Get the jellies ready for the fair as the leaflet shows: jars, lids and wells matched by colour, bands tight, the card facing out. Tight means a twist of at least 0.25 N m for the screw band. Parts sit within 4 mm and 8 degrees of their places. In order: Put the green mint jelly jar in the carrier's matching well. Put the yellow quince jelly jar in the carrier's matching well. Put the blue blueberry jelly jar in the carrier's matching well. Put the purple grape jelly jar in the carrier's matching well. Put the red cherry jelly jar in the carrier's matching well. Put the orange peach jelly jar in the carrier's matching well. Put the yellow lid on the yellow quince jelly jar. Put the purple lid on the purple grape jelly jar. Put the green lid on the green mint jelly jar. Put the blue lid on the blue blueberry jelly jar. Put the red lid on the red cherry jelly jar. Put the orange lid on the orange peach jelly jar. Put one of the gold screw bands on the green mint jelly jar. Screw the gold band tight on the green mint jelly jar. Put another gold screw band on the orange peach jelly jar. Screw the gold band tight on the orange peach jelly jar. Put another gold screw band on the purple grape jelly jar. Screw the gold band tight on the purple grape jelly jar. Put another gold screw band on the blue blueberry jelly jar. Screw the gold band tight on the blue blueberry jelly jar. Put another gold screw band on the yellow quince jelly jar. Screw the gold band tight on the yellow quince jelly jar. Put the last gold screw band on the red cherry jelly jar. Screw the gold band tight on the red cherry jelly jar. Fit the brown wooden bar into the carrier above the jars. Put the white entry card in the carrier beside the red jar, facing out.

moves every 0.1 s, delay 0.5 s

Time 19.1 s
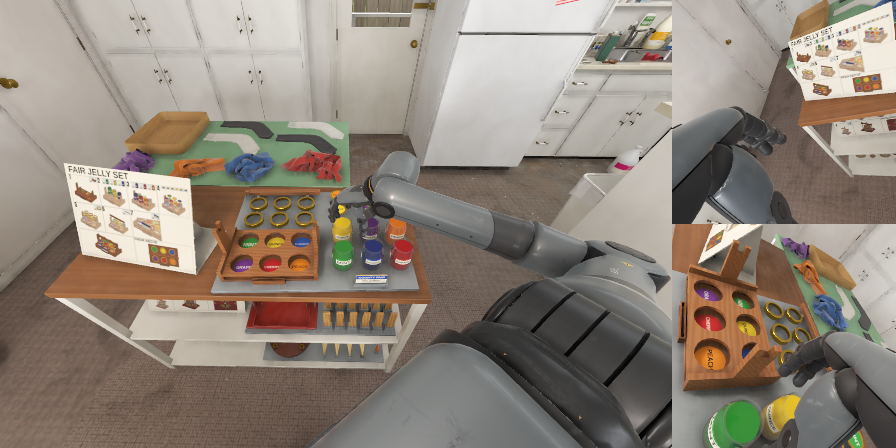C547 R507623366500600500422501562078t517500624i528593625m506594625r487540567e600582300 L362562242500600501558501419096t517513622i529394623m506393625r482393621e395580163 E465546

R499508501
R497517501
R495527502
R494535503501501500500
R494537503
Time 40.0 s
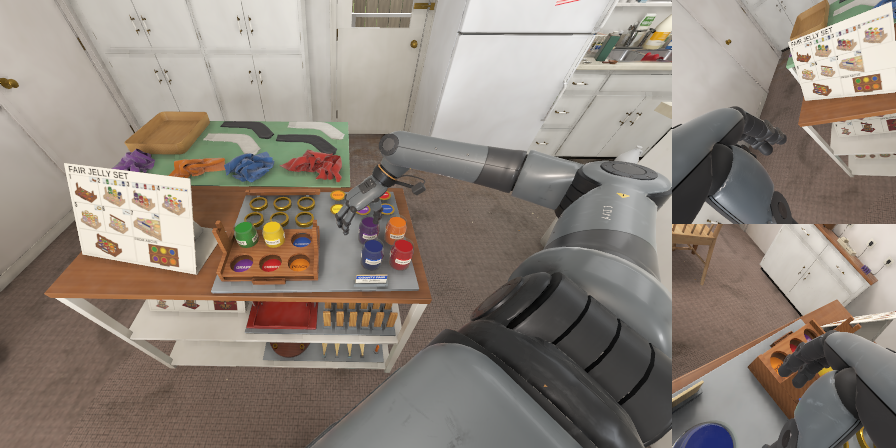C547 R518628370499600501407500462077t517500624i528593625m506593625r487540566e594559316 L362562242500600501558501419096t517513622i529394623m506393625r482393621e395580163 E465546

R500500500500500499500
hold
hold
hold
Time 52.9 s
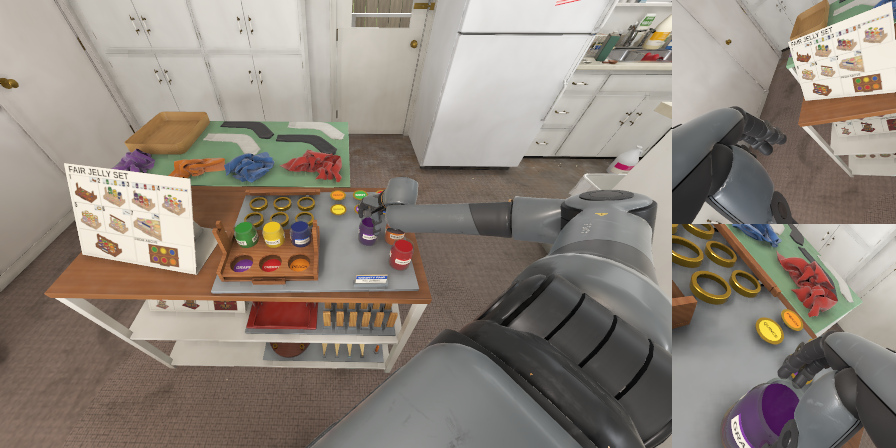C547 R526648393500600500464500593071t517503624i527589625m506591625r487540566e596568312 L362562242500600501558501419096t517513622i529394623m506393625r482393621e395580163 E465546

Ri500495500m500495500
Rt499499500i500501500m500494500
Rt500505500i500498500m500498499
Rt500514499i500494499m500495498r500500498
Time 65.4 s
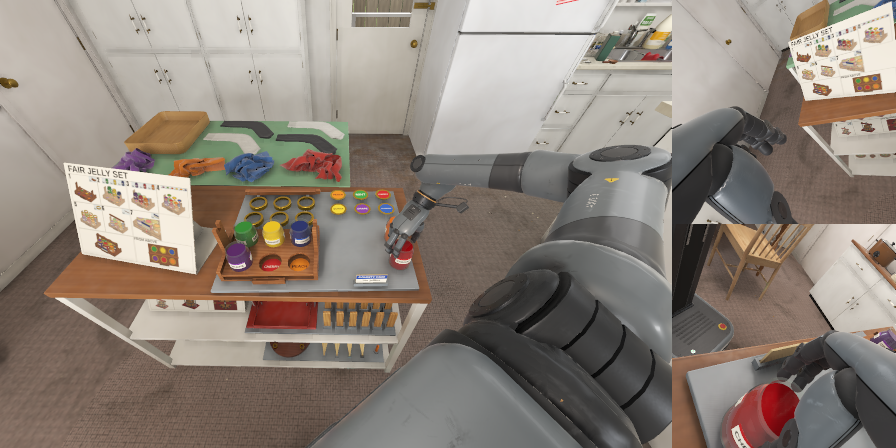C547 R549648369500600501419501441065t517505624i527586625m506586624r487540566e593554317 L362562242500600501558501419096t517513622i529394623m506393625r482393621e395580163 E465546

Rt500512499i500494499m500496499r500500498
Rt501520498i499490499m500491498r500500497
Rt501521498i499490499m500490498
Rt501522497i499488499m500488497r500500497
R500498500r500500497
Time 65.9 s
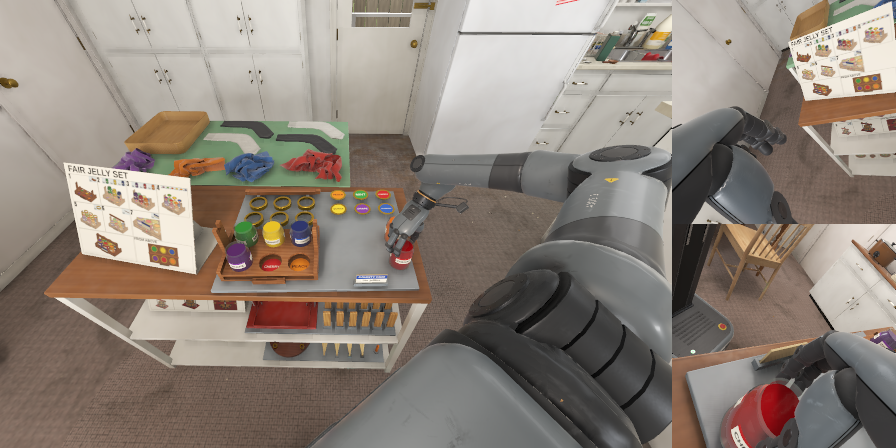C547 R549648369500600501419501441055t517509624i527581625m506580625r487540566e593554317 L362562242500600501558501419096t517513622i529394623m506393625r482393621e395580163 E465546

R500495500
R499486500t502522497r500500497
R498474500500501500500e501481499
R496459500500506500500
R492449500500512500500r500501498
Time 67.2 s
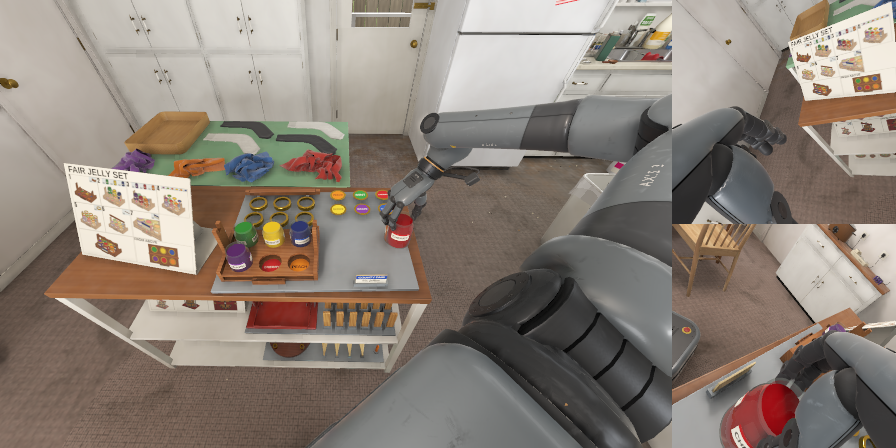C547 R542619368501600501407501464052t516511624i527580625m506580624r487542557e595533310 L362562242500600501558501419096t517513622i529394623m506393625r482393621e395580163 E465546

R445492497500519500500
R444496497501519500500
R444498497501518501500
R443499497501518502500
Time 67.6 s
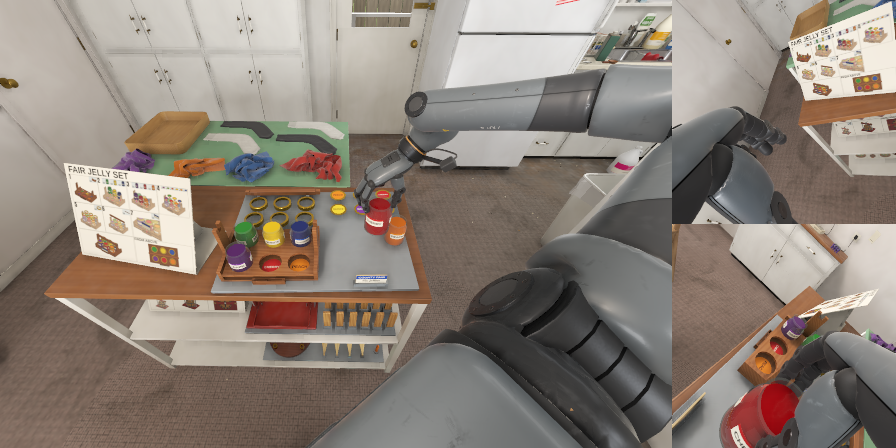C547 R523605367501600500400501491052t517511624i527580625m506580624r486542557e594525306 L362562242500600501558501419096t517513622i529394623m506393625r482393621e395580163 E465546

R443501497501518501500
R444504497501518501500
R444508497501519501500
R445513497501519500500
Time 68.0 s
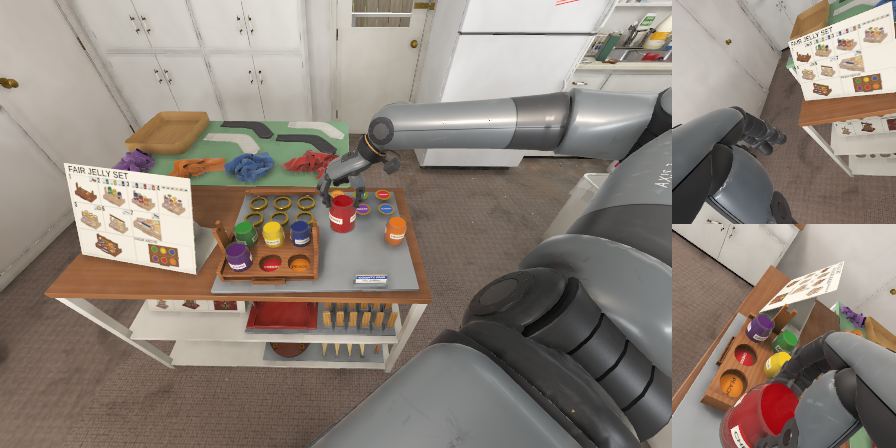C547 R500602365502600500402502519052t517511624i527580625m506580624r486542557e594533311 L362562242500600501558501419096t517513622i529394623m506393625r482393621e395580163 E465546

R448521497502518500500
R453529496502518500500
R464537496501518500500e460533506
R474542497501517500500e468530500
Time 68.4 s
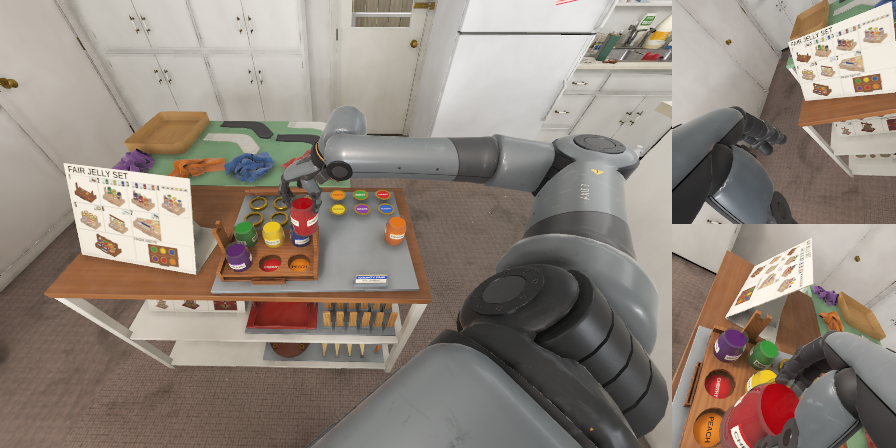C547 R475604364500600499410501544052t517511624i527580625m506580624r486542557e585554324 L362562242500600501558501419096t517513622i529394623m506393625r482393621e395580163 E465546

R485539498501514500500e478526496
R494529499501510500500e488518495
R499516499501505500500e495510497
Re499503499
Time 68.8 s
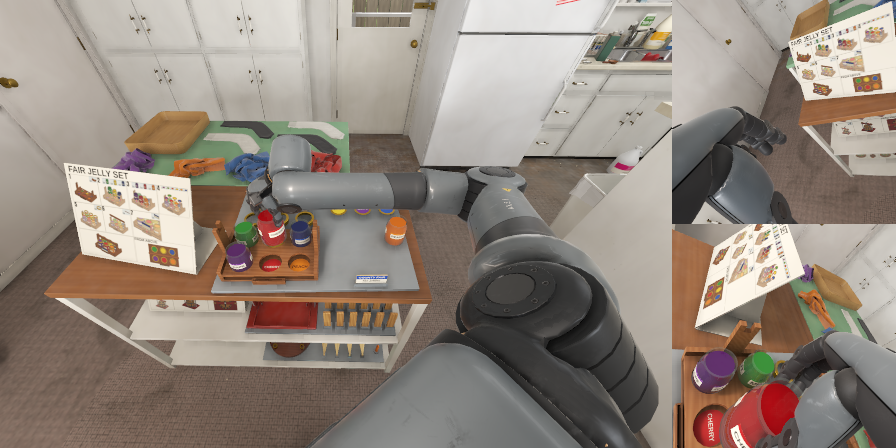C547 R454614362500600499426500567052t517511624i527580625m506580624r486542557e565572332 L362562242500600501558501419096t517513622i529394623m506393625r482393621e395580163 E465546

hold
hold
R500509500
R500518500500500499500
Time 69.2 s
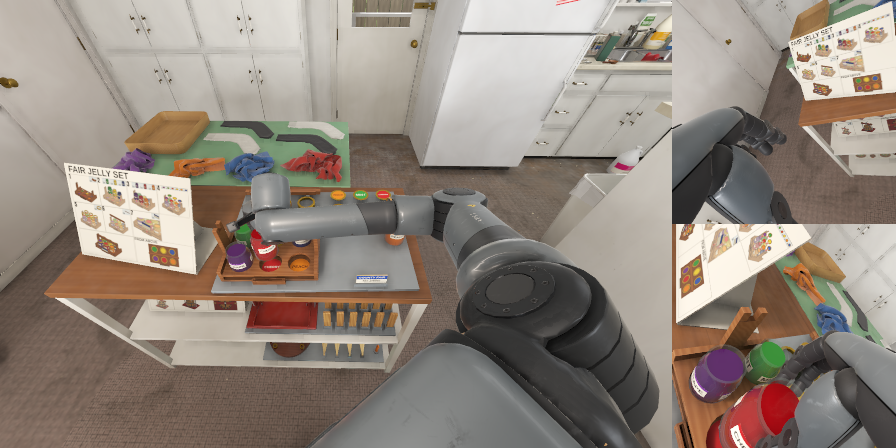C547 R449629362500600500440500580052t517511624i527580625m506580624r486542557e555582331 L362562242500600501558501419096t517513622i529394623m506393625r482393621e395580163 E465546

R500523500
R499522499501500499500
R500520499
R500516499
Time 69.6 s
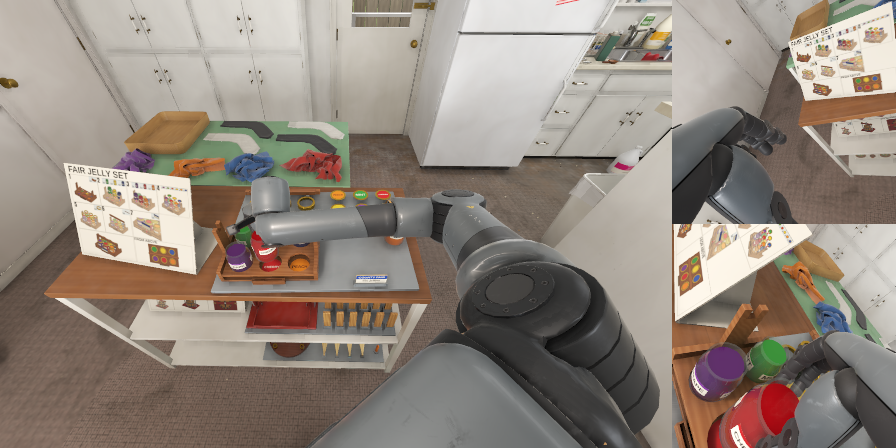C547 R448630362500600500440499580052t517511624i527580625m506580624r486542557e554583331 L362562242500600501558501419096t517513622i529394623m506393625r482393621e395580163 E465546

R501515499
R501513500t501522497
R500507500
hold
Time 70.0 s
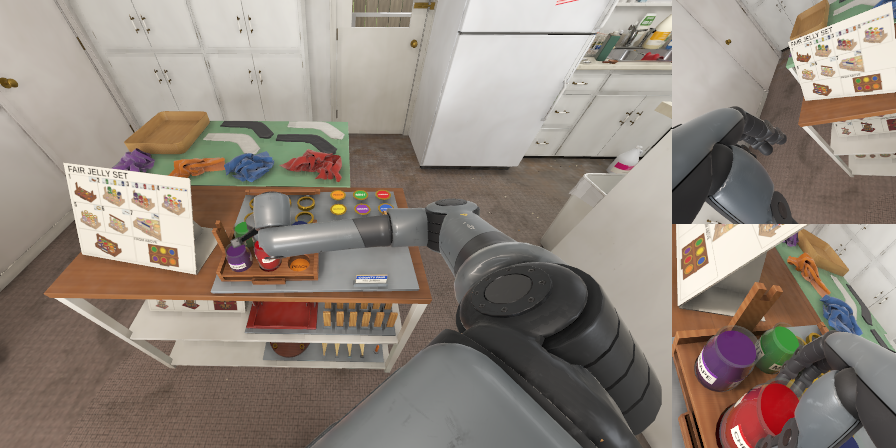C547 R448640362502600501440500580052t517511624i527580625m506580624r486542557e553587329 L362562242500600501558501419096t517513622i529394623m506393625r482393621e395580163 E465546

R500500499
hold
R500501499t501517498i499491499m500491498
Rt500506500i500497500m500497500
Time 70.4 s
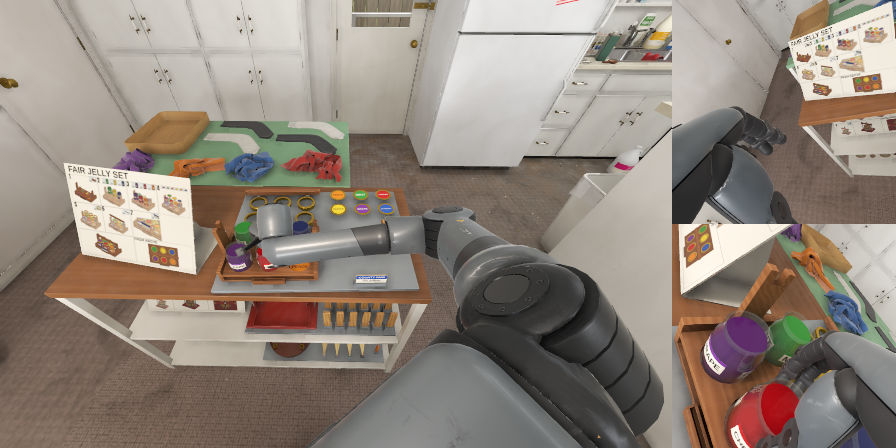C547 R448646363501600501440500580052t517511624i527580625m506579624r486542557e552590328 L362562242500600501558501419096t517513622i529394623m506393625r482393621e395580163 E465546

Rt500499500i500501500m500501500
Rt500499500i500501500m500501500
Rt500498500i500502500m500502500
Rt501498500i500502500m500502500
Rt501495500i501507500m500506500r500499502
Rt501490500i501511500m500513500r500499505
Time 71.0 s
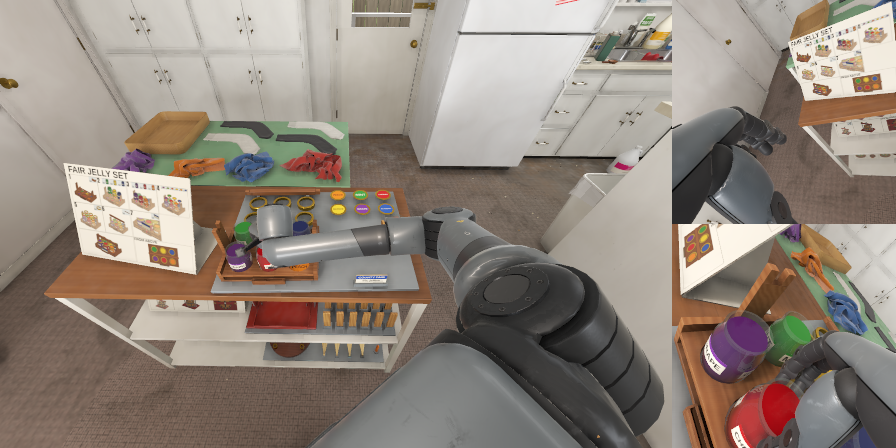C547 R448647362501600501441500580054t516510624i527580625m506580625r486542557e552590328 L362562242500600501558501419096t517513622i529394623m506393625r482393621e395580163 E465546

Rt500493500m500510500r500498506
Rr500499506
Rr500499505
R500499501
R501497501r500500502
R501489501e502492504
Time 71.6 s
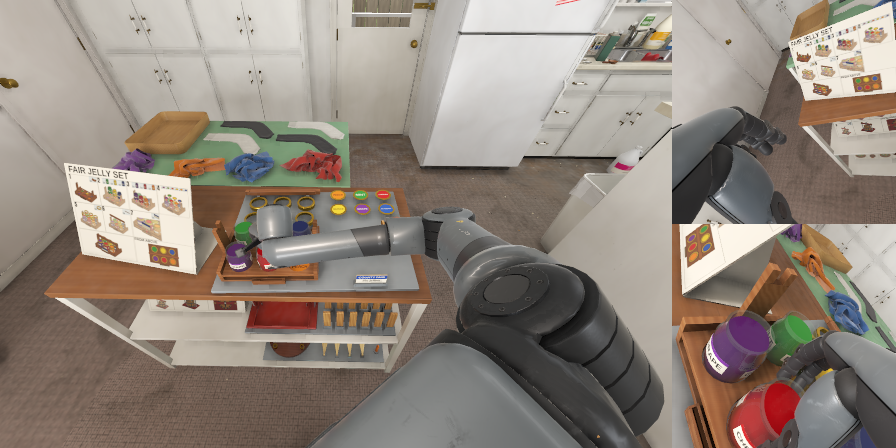C547 R448647362501600501440500580068t517504624i527589625m506589625r487541559e552590328 L362562242500600501558501419096t517513622i529394623m506393625r482393621e395580163 E465546

R503479501
R509468502500496500500
R517461505499492500500
R527463509499489500500
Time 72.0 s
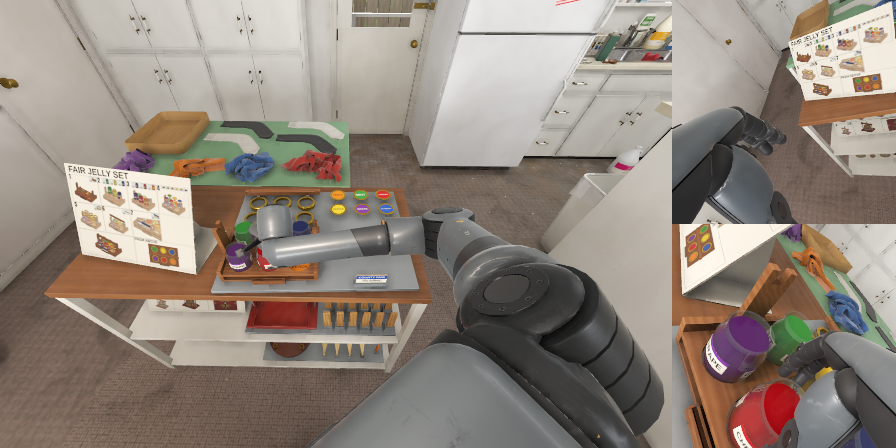C547 R448647362501600501440500580077t517500624i528593625m506594625r487540566e552590328 L362562242500600501558501419096t517513622i529394623m506393625r482393621e395580163 E465546

R537470512500487500500
R545481513500486500500
R549489514499486500500e543461490
R550496515499487500500e538461487
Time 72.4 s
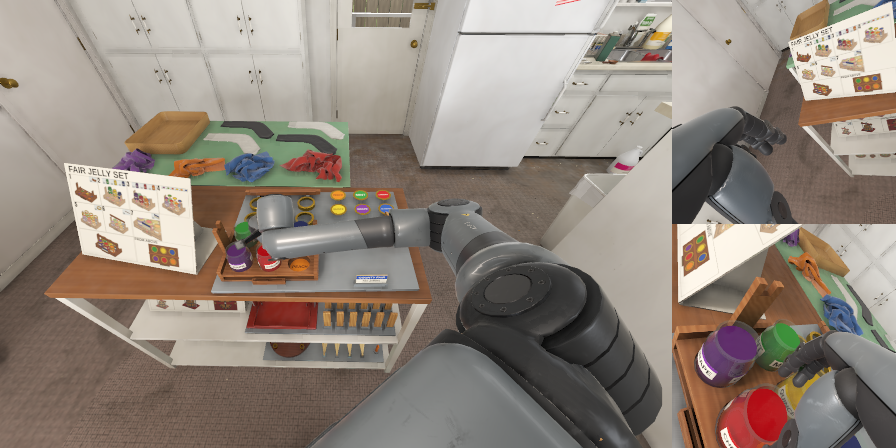C547 R450638363501600501439500579077t517500624i528593625m506594625r487540567e555586330 L362562242500600501558501419096t517513622i529394623m506393625r482393621e395580163 E465546

R550499516499487500500
R549500515499487500500
R550500515499487500500
R551501516499486499500
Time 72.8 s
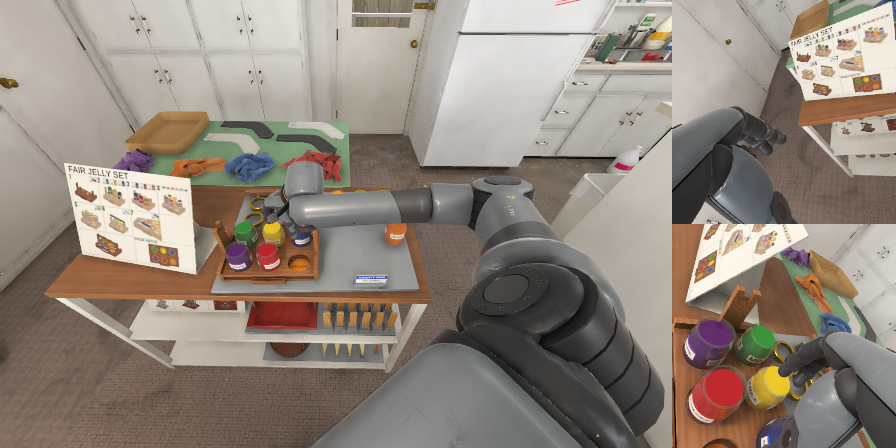C547 R465625368501600502425500566077t517500624i528593625m506594625r487540567e572573329 L362562242500600501558501419096t517513622i529394623m506393625r482393621e395580163 E465546

R551501516499486499500
R550500515499487500500
R550501515499487500500
R550502515499486499500
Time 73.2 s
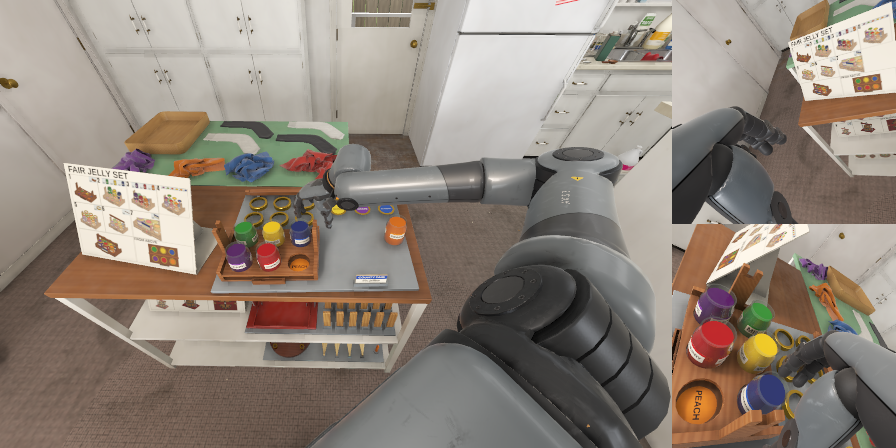C547 R486624374500600501413500550077t517500624i528593625m506594625r487540567e586556323 L362562242500600501558501419096t517513622i529394623m506393625r482393621e395580163 E465546

R549503514499486500500
R549506514499486500500
R549509514499486500500
R546514513499487499500
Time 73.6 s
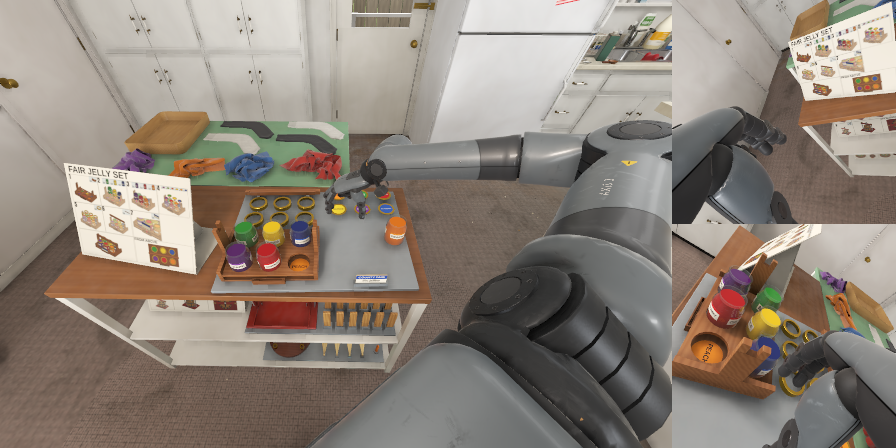C547 R508624381500600501405500531077t517500624i528593625m506594625r487540567e592545317 L362562242500600501558501419096t517513622i529394623m506393625r482393621e395580163 E465546

R542518512499488499500
R530521508499490499500
R516519504500493500500
R506512501500496499500
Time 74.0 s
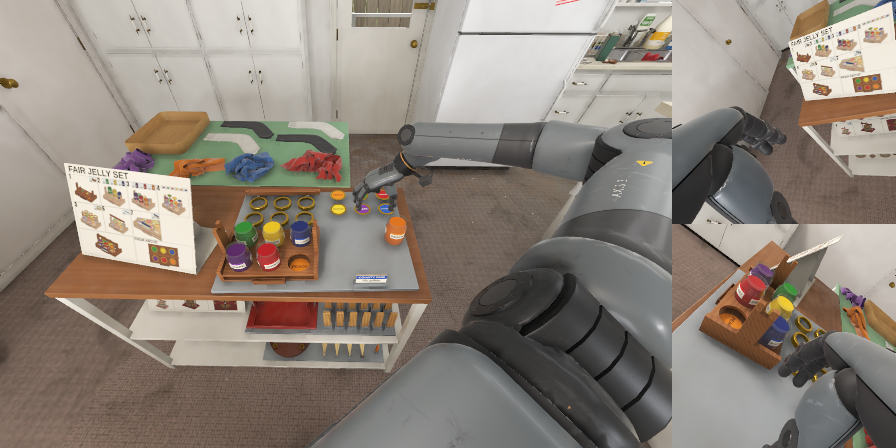C547 R530625388500600501401500511077t517500624i528593625m506594625r487540567e593545316 L362562242500600501558501419096t517513622i529394623m506393625r482393621e395580163 E465546

hold
hold
R499499500500500500500
hold
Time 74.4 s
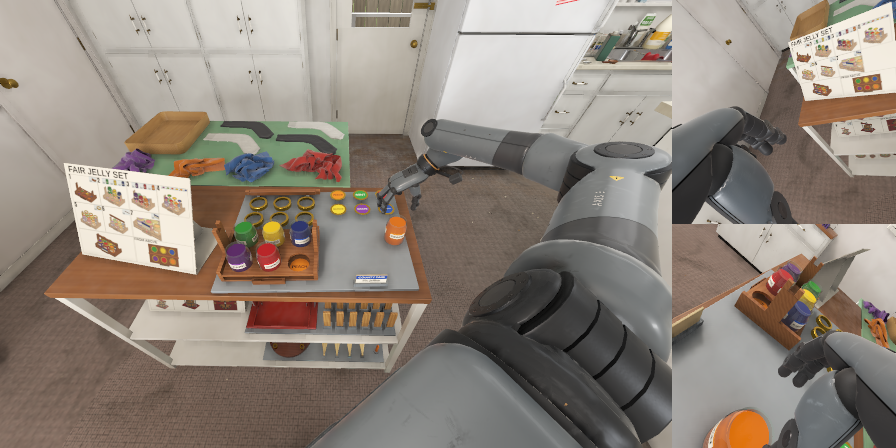C547 R547632393500600500400500493077t517500624i528593625m506594625r487540567e591554319 L362562242500600501558501419096t517513622i529394623m506393625r482393621e395580163 E465546

R500501500
R500506500
R500512501
R500520501e494511505
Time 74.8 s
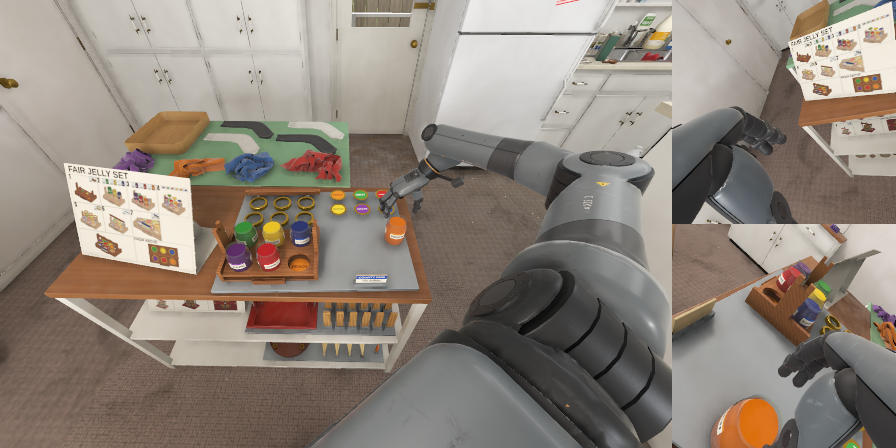C547 R549635394501600500401501489077t517500624i528593625m506594625r487540567e590557320 L362562242500600501558501419096t517513622i529394623m506393625r482393621e395580163 E465546

R499525501e493511504
R499523500
R500516499
R501509499
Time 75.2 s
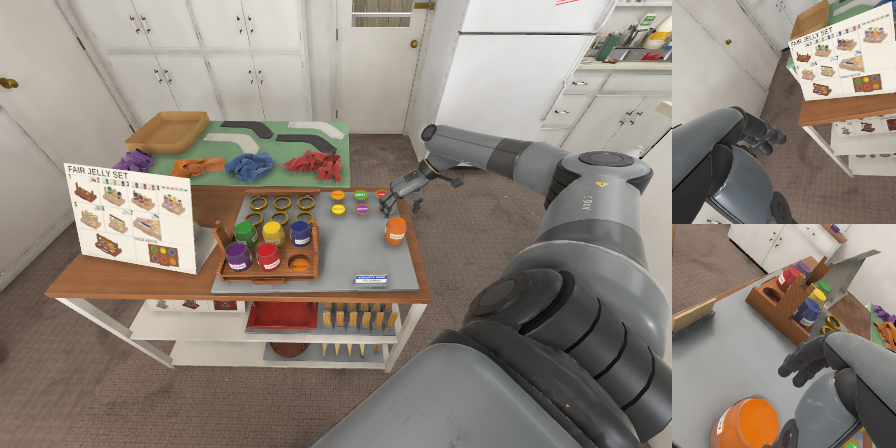C547 R549636394500600500401500489077t517500624i528593625m506594625r487540567e590558320 L362562242500600501558501419096t517513622i529394623m506393625r482393621e395580163 E465546

hold
hold
hold
Rt500502500i500498500m500497500
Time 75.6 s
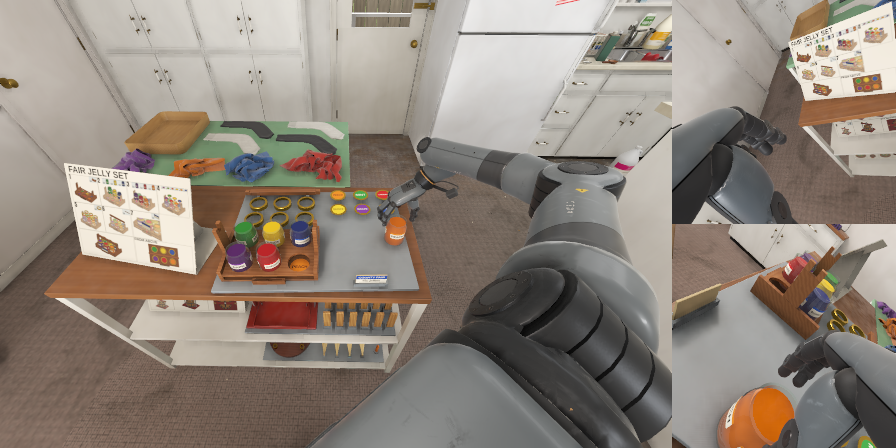C547 R548646394500600500401500489077t517500624i528593625m506594625r487540567e587563321 L362562242500600501558501419096t517513622i529394623m506393625r482393621e395580163 E465546

Rt500504500i500496500m500495500
Rt500504500m500495500
Rt500504500i500496500m500495500
Rt500504500i500496500m500495500
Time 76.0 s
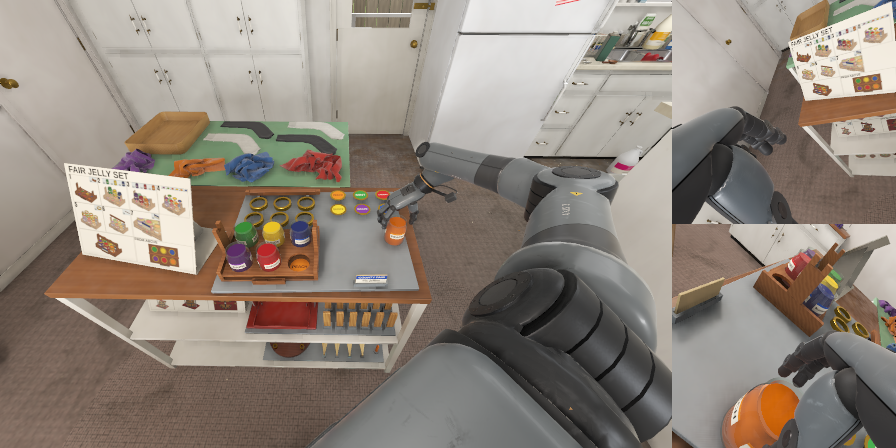C547 R549648394500600500401500489077t517500624i528593625m506594625r487540567e587564322 L362562242500600501558501419096t517513622i529394623m506393625r482393621e395580163 E465546

Rt500504500i500496500m500495500
Rt500504500i500496500m500495500
Rt500504500i500496500m500495500
Rt500504500i500496500m500495500
Rt500504500i500495500m500495500
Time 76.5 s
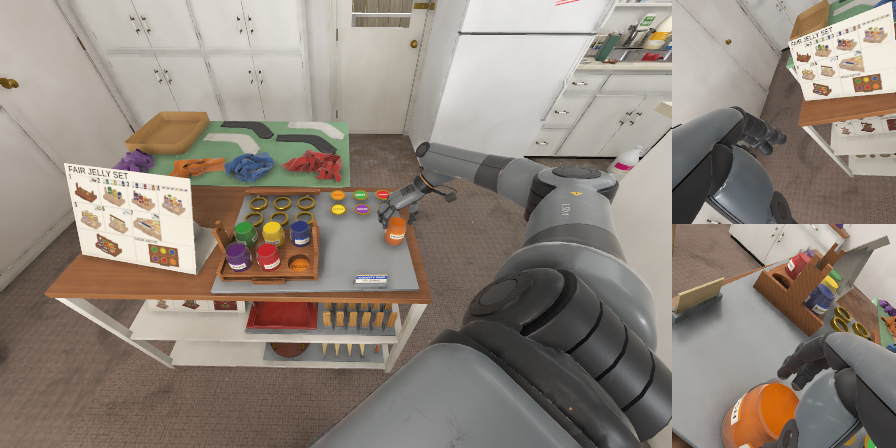C547 R549648394500600500401500489068t517504624i527589625m506588625r487540567e587564322 L362562242500600501558501419096t517513622i529394623m506393625r482393621e395580163 E465546

Rt500499500m500500499
Rt500504500i500499500m500498499
Rt501512499i500496499m500494498r500500498
Rt501521498i499492499m500490498r500500497
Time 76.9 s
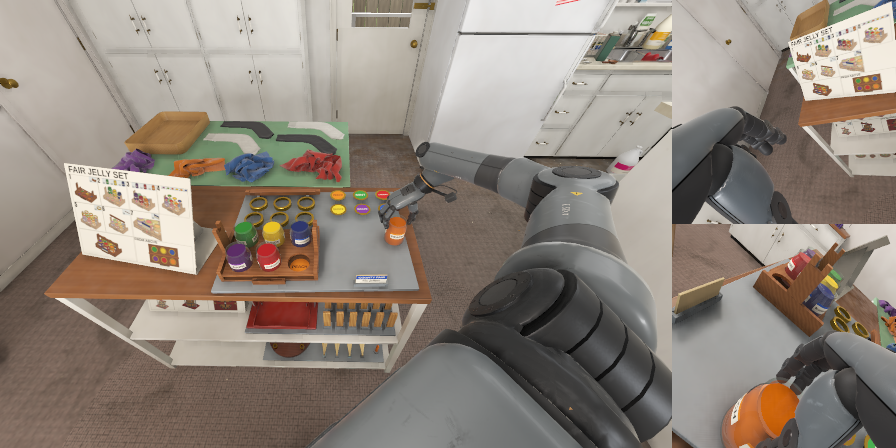C547 R549648394500600500401500489058t517509624i527584625m506582625r487540567e587564321 L362562242500600501558501419096t517513622i529394623m506393625r482393621e395580163 E465546

R500499500t501522497i499490499m500489498r500500497
R500498500t501522497i499489499m500488498r500500497
R500495500r500500497
R500485500i499489499r500500497
R499473500t502522497r500500497
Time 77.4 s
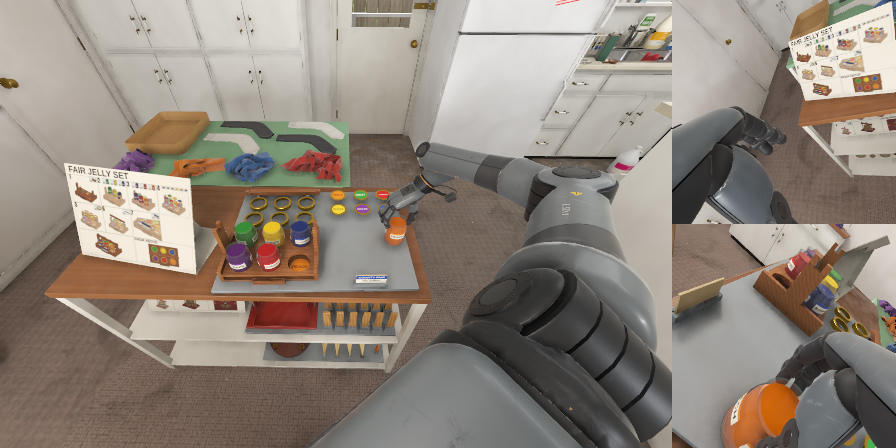C547 R549648394500600500401500489054t517511624i527581625m506580624r487540565e587564321 L362562242500600501558501419096t517513622i529394623m506393625r482393621e395580163 E465546

R498458499500503500500
R496448498500506500500r500501497
R491444497500508501500
R486446495500509501500
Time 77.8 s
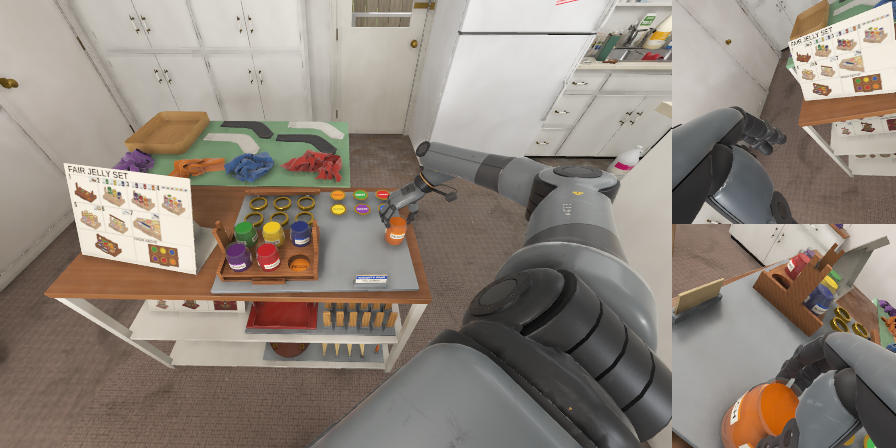C547 R549647394500600500401500489052t516512624i527581625m506580625r487540562e587564321 L362562242500600501558501419096t517513622i529394623m506393625r482393621e395580162 E465546

R480449492500509500500r500501499
R473452490500509500500
R466458487500509500500
R460464485500509500500
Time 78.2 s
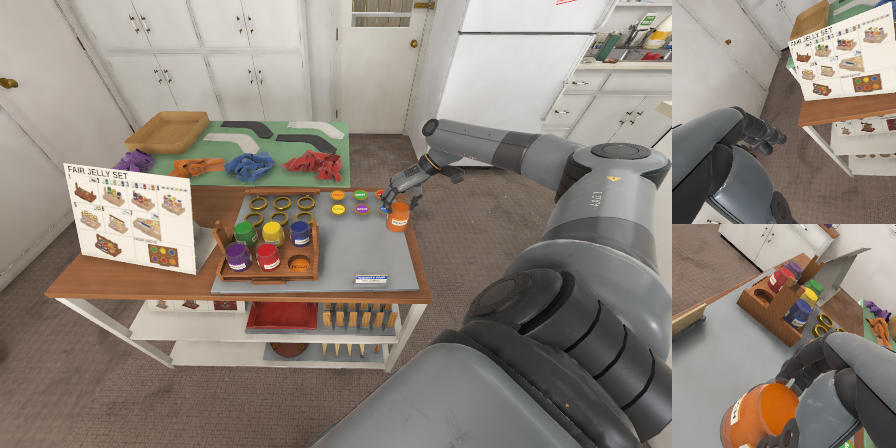C547 R547629393500600500400500495052t516511624i527581625m506580625r487541558e591554318 L362562242500600501558501419096t517513622i529394623m506393625r482393621e395580163 E465546

R455474483500509501500
R451481481500509501500
R449488480500509500500
R448493480500509500500
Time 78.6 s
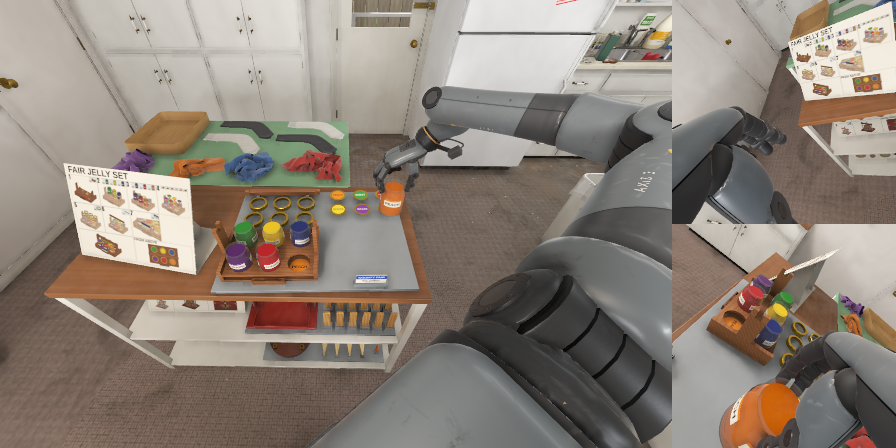C547 R537608389500600500400500509052t516511624i527581625m506580625r487542557e594538313 L362562242500600501558501419096t517513622i529394623m506393625r482393621e395580163 E465546

R448496481500509501500
R448498480500509501500
R448499479501509501500e489526519
R448500480501509501500e484530522
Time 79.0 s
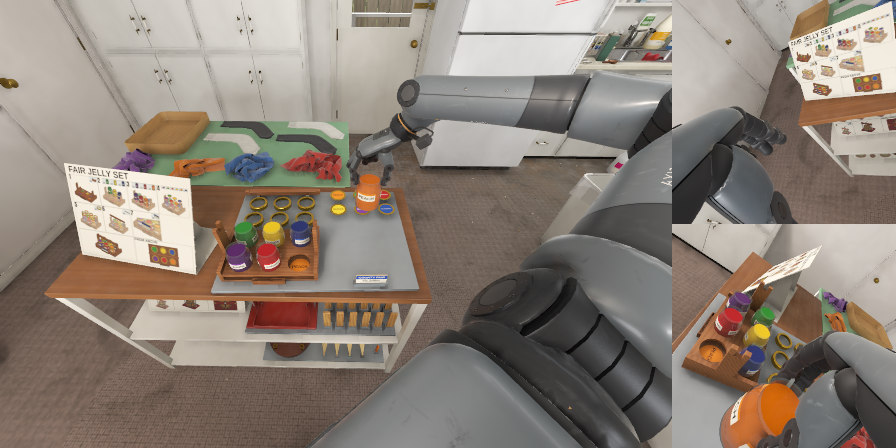C547 R517598382501600500403501523052t516511624i527581625m506580625r487542557e594531310 L362562242500600501558501419096t517513622i529394623m506393625r482393621e395580163 E465546

R449505480500509501500e479535524
R453514481500510501500e474535523
R465530486501510500500
R479544491501509500500
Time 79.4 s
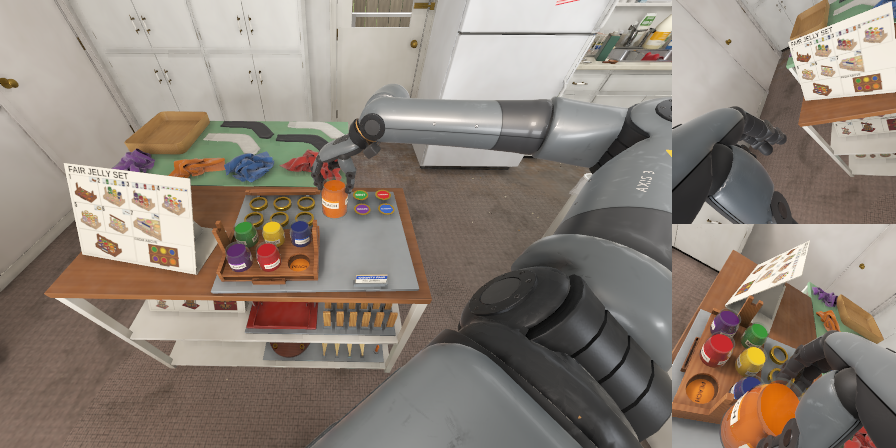C547 R495597373501600500407501536052t516511624i527581625m506580625r487542557e592539315 L362562242500600501558501419096t517513622i529394623m506393625r482393621e395580163 E465546

R492552495500509501500
R500551498500508501500
R503543499500507500500
R502531500500505500500
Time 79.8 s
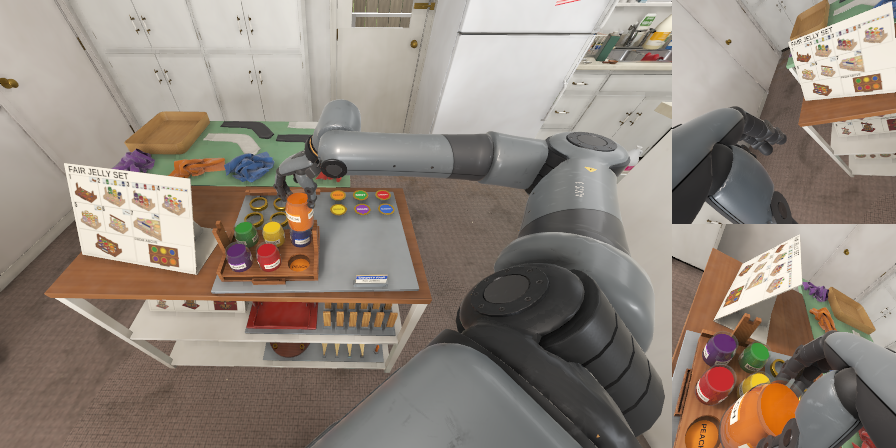C547 R474602364500600500413500549052t516511624i527581625m506580625r487542557e583553325 L362562242500600501558501419096t517513622i529394623m506393625r482393621e395580163 E465546

R501516500501503500500t503522497r500501500
hold
hold
R501499499
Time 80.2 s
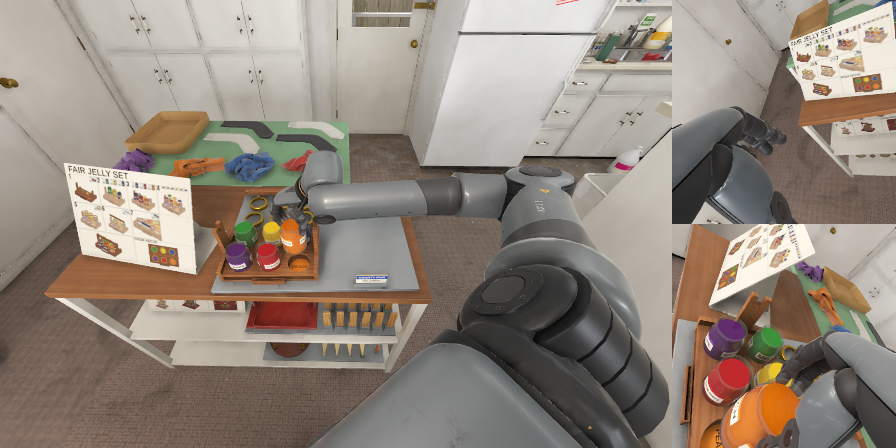C547 R470623363500600500419500559052t516511624i527581625m506580625r487542557e578568327 L362562242500600501558501419096t517513622i529394623m506393625r482393621e395580163 E465546

hold
hold
R500508500499500499500
R500518500
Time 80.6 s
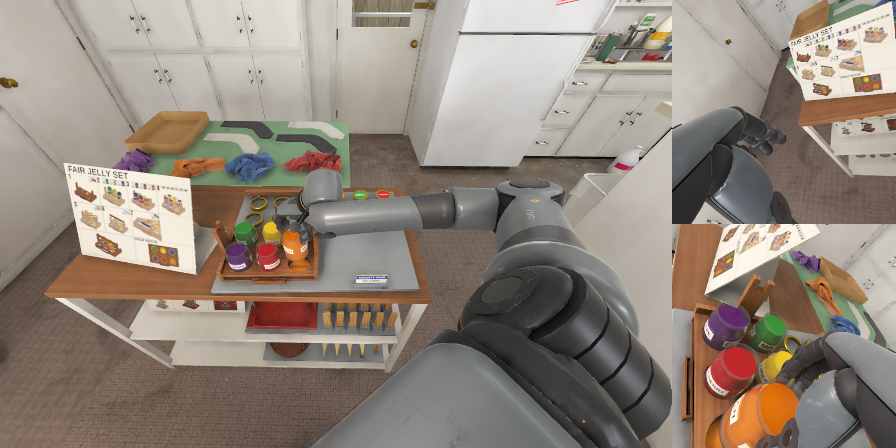C547 R470629363500600501422499562052t517511624i527581625m506579625r486543557e578573326 L362562242500600501558501419096t517513622i529394623m506393625r482393621e395580163 E465546

R500524500500500498500
R500524500
R500521499500500499500
R500517499
R501515499
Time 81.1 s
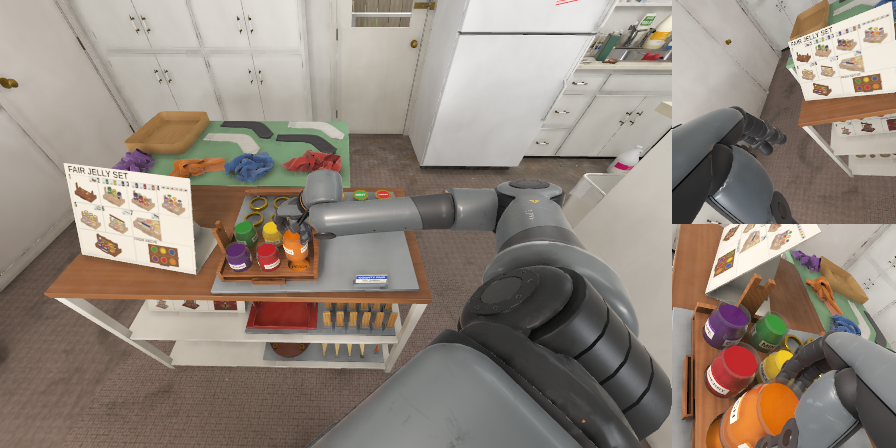C547 R470631363500600500422500562052t517511624i527581625m506579625r486543557e577574326 L362562242500600501558501419096t517513622i529394623m506393625r482393621e395580163 E465546

R500513499
R500507500
hold
hold
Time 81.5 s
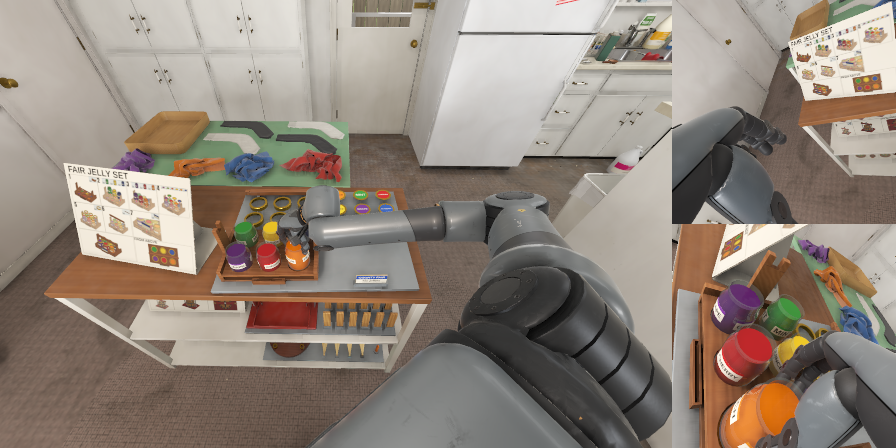C547 R470641363502600500422502562052t517511624i527581625m506579625r486543557e575579325 L362562242500600501558501419096t517513622i529394623m506393625r482393621e395580163 E465546

hold
R500499501500500500500
hold
hold
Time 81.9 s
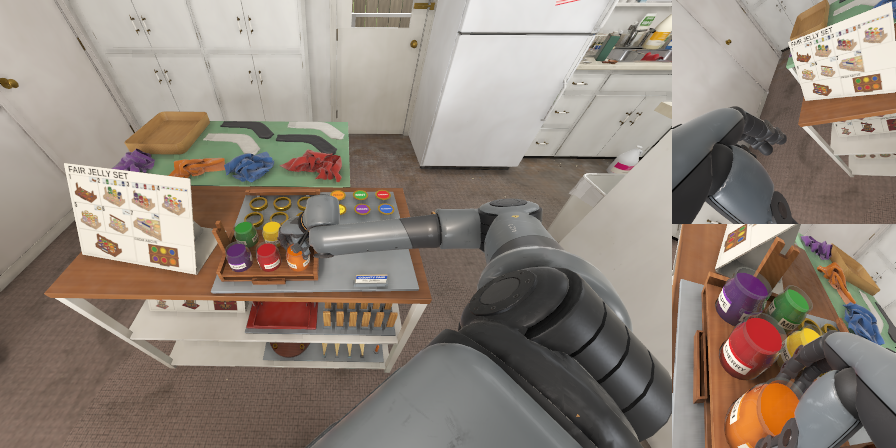C547 R470646363502600500422502562052t517511624i527580625m506579624r486543557e574582324 L362562242500600501558501419096t517513622i529394623m506393625r482393621e395580163 E465546

Rt501523497
R500499500
hold
hold
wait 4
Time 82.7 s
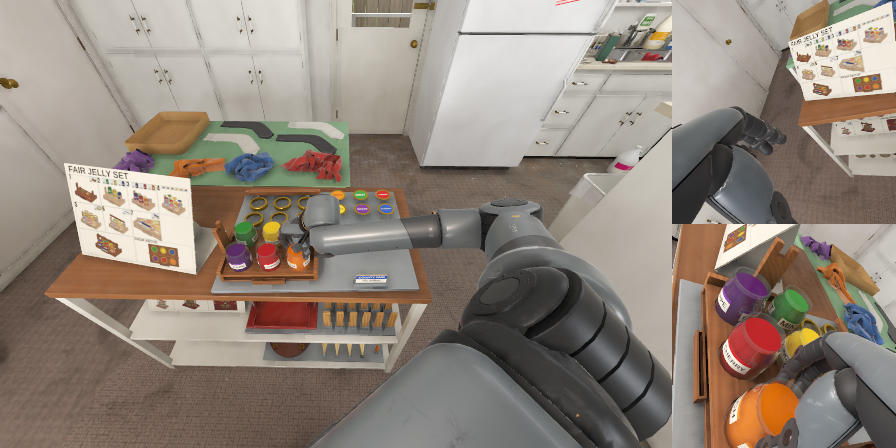C547 R470646363502600500422501562052t517511624i527580625m506579624r486543557e574582324 L362562242500600501558501419096t517513622i529394623m506393625r482393621e395580163 E465546

hold
R500500500t501518497i500492499m500491498
R500502499t500507500i500497500m500497500
R500503499t500499500i500501500m500501500
R500503499499500500500t500499500
Rt500499500i500502500m500502500
Rt500499500i500503500m500502500
Rt500496500i501506500m500506500r500500501
Rt500491500i501509500m500512500r500499505
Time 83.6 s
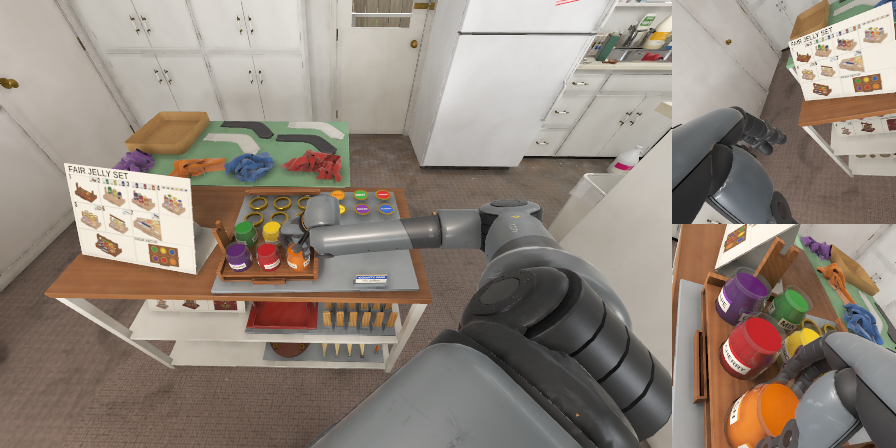C547 R470646363502600501422501562054t517510624i527580625m506579625r486543557e574582324 L362562242500600501558501419096t517513622i529394623m506393625r482393621e395580163 E465546

Rt500494500m500510500
Rm500505500r500499505
Ri500501500r500499505
Rt500501500m500499500r500499504
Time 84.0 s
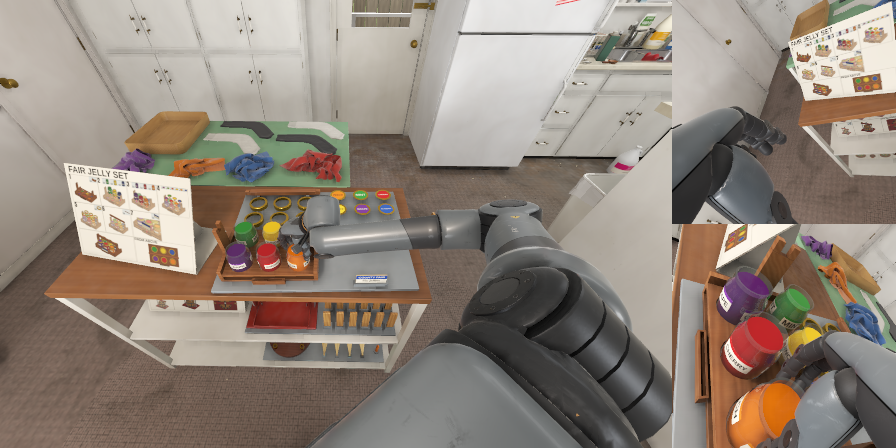C547 R470647363502600500422502562059t517508624i527584625m506582625r486543557e574582324 L362562242500600501558501419096t517513622i529394623m506393625r482393621e395580163 E465546

R500498500r500499503
R501490500
R501480501
R502468503
